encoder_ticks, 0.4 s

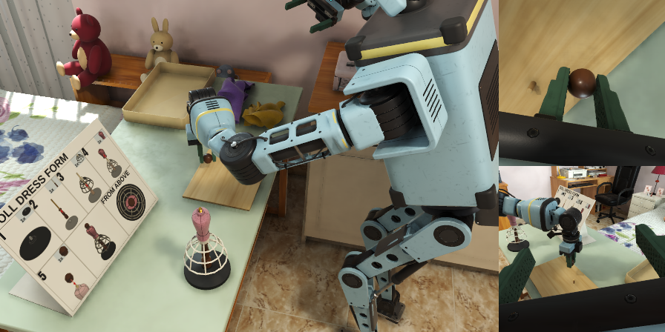R joints 40 67 -12 132 -62 29 -55, 440 -181 398, 43 90 -7, 88 -40 26, 110. L joints 83 25 -69 73 61 -88 -7, 574 178 61, 1 1 -100, 77 64 1, 27. Torso joints 432. Base. Camera -107 1126 1040, 37 -66 -66, -88 -48 -2
2500,2805,1912,3546,1340,2382,1426,110,2993,2333,1260,2875,2745,1052,1967,27,432,0,0,2048

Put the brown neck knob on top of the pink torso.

2499,2805,1912,3546,1340,2381,1426,110,2980,2446,1320,3031,2774,978,2148,22,432,0,0,2048
